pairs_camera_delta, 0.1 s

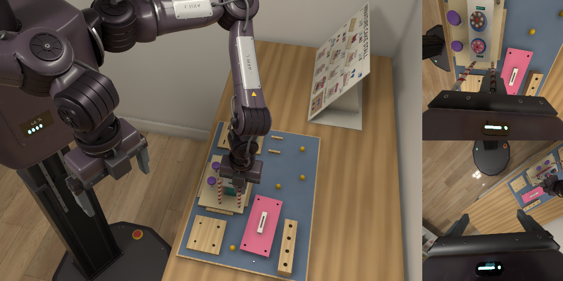R -164 81 716, 2 65 76, 70 -55 45, 110. L 83 139 1181, 2 65 76, 97 17 -17, 9. Base. Camera 1114, -2 -65 -76

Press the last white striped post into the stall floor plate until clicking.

R: position x=+0 y=+0 z=+0 | L: position x=+0 y=-1 z=+1 rotation rx=+0.0 ry=-0.1 rz=+0.1 grip=+12 | base forward=+0 left=+0 turn_left=+0.0
